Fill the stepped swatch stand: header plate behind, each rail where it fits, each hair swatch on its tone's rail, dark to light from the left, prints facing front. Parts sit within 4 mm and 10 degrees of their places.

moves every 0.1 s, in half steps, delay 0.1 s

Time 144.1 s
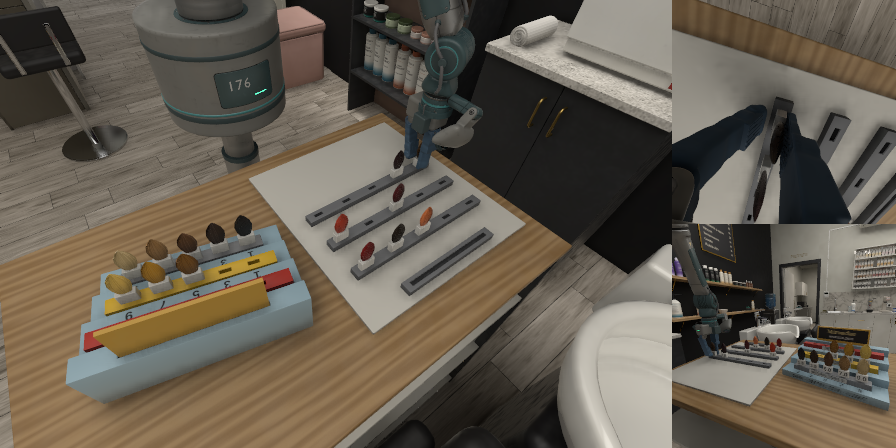C549 R555627411500600499558499418023e507484438

R497498501
hold
R497496501500500500486
hold
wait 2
R497498501501500498497
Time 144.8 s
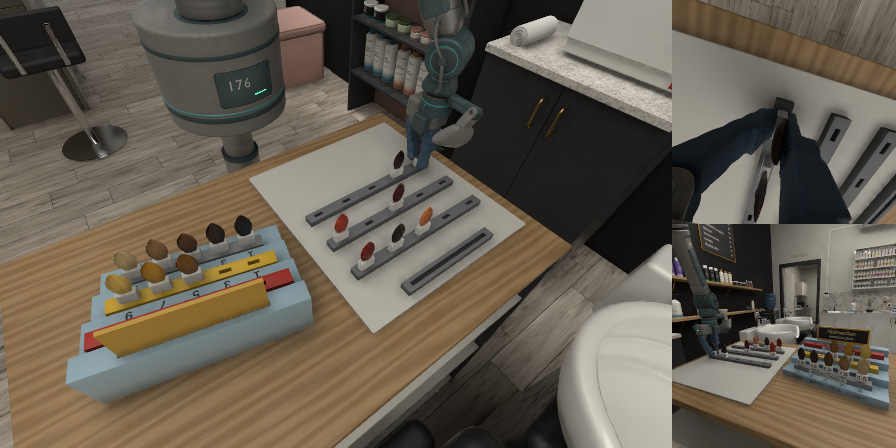C549 R555627411500600499558499418011e507484438

R497498501501500498497
hold
hold
R497478501
R496456498
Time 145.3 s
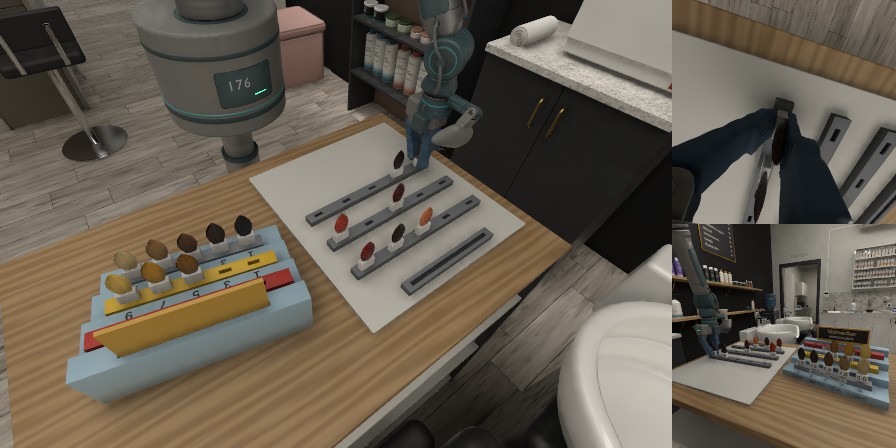C549 R555627412500600499558499418011e507484438

R494426498
R488408493
R472408478500502500500
R450428460499504502500
R431458441501506503500
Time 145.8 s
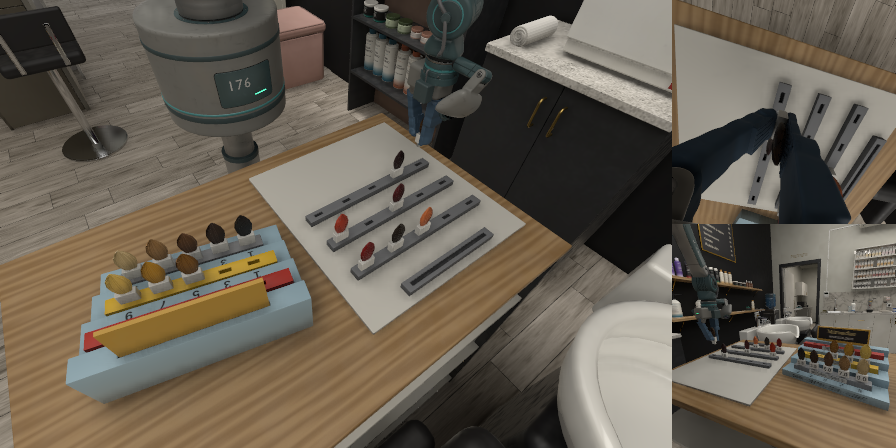C549 R551607408501600499557498418011e500470440

R420482432502506501500
R417494429500506500500
R414498430499506502500
R414500430499506502500
R417500429500506500500
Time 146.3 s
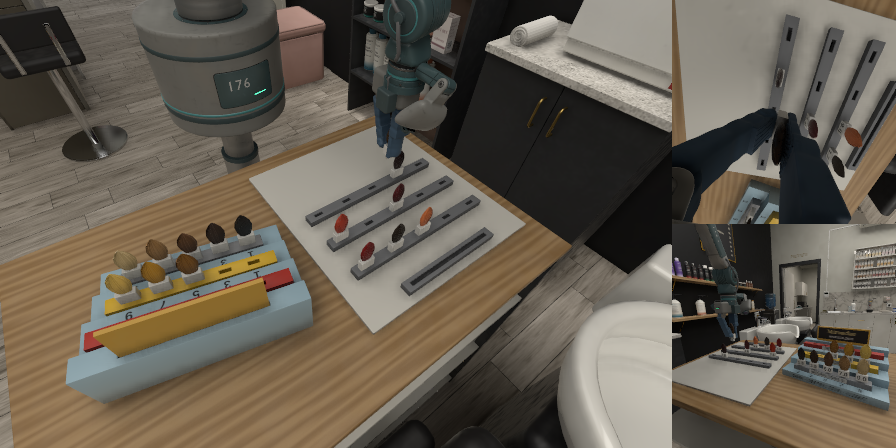C549 R530604390500600499552499415011e487464430

R417500429500506500500
R414500430499506502500
R414502430497506501500
R416502431497506501500
R416502431499506502500
